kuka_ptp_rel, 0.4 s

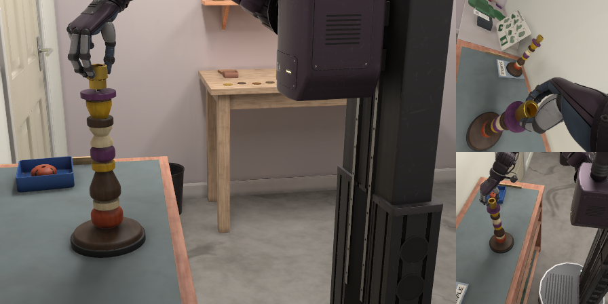R joints 123 27 -111 112 -92 49 -130, 471 31 1197, -1 -1 -100, 77 63 -1, 28, tips 12 17 105, 21 57 106, 5 59 105, -9 36 47, -18 35 43. Torso joints 770. Base. Camera 477 1033 1359, -22 -93 -30, -97 23 0

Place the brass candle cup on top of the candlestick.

PTP_REL {A1 7.07, A2 -15.55, A3 -4.88, A4 -3.11, A5 2.01, A6 21.08, A7 50.51}
GRIP(12.9)
SET_thumb({thumb_x 1.2, thumb_y -0.3, thumb_z -0.2})
